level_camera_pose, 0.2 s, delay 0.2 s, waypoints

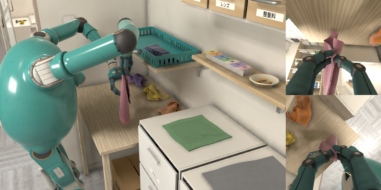R -90 545 1384, -1 100 -1, -40 -2 -92, 0, tips 0 -5 143, 12 5 145, -12 8 146. L -135 699 1486, 29 65 -70, 92 1 39, 0, tips 0 7 143, 12 -7 145, -12 -8 146. Base. Camera 868, -1 43 90, 100 3 0
R477636596499600499460498408000t500500500i500500500m500500500 L466675621529565430592501539000t500500500i500500500m500500500 B500500500

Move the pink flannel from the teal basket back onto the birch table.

R479635597501600497465497406000t500510495i500493496m500490495 L470677617532556424592500539000t500490495i500509496m500510496 B501500500
